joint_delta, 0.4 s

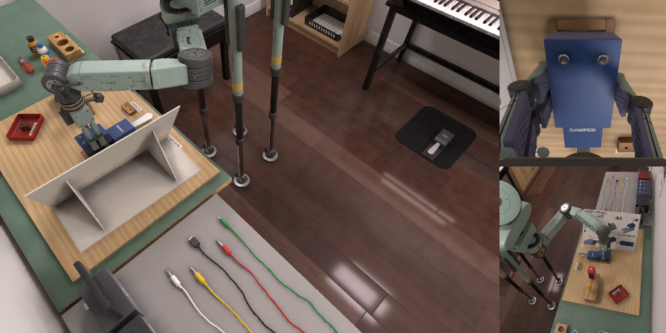R joints -66 106 83 103 73 93 143, 701 107 88, 0 0 -100, -2 -100 0, 57. Torso joints 563. Base. Camera 829 976 941, -39 -42 -82, -72 69 -1

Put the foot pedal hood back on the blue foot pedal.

R495481522520523480488490 B500500500
